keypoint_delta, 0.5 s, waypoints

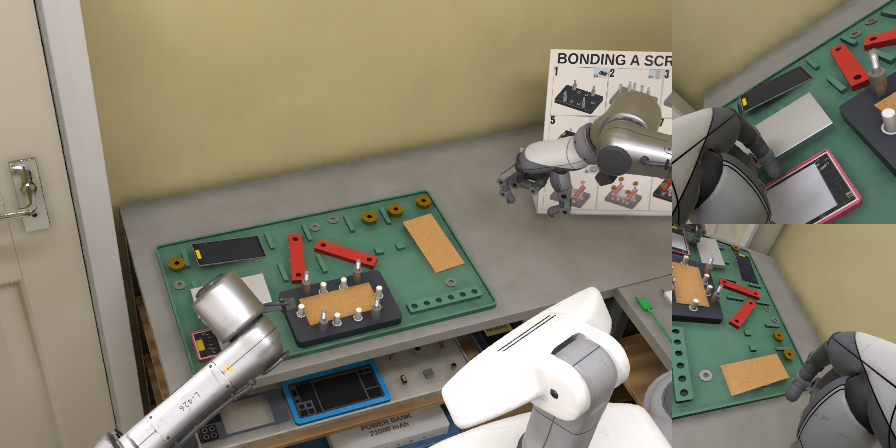R 374 1052 1150, 0 100 0, -90 0 44, 34, tips 14 16 125, 17 86 127, 7 47 80, -11 44 71. L -100 1182 965, 10 99 3, 34 0 -94, 35, tips 14 -15 125, 16 -86 127, 7 -47 80, -11 -44 71. Base. Camera 2049, 3 69 72, 100 -5 0

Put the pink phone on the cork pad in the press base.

R500500500496500502505500499t500500500i500500500m500500500r500500500 L500504500498499505502499494t500496500i500508496m500500499r500500498 B500500500
